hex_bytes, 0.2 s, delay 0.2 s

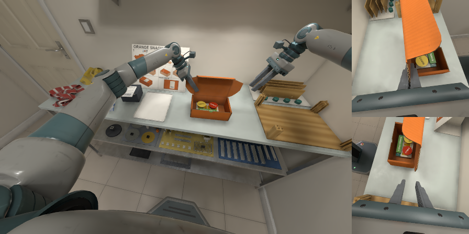R 431 374 561, -37 93 5, 14 0 99, 35. L 128 431 618, 57 82 -8, -14 0 -99, 2. Base. Head 10 48. Camera 1395, 0 75 67, 100 0 0

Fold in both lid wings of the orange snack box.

8AF8988C7800800800BAF800800800800800800FF9800800800800800
